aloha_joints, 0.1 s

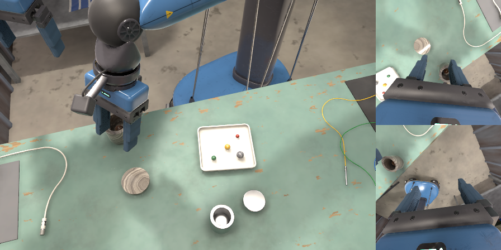R joints 1 29 82 0 -111 163, 597 -225 166, 1 0 -100, 28 -96 0, 94. L joints -25 31 61 -8 -74 -156, 647 -10 87, 35 0 -94, -3 -100 -1, 54. Torso joints 796. Camera 804 256 596, -41 -28 -87, -52 85 -3
[-0.430, 0.545, 1.073, -0.147, -1.295, -2.726, 0.58, 0.017, 0.500, 1.439, 0.001, -1.933, 2.838, 1.00, 0.796]

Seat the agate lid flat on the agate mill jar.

[-0.362, 0.581, 0.990, -0.164, -1.223, -2.703, 0.77, 0.018, 0.500, 1.439, 0.001, -1.933, 2.838, 1.00, 0.796]
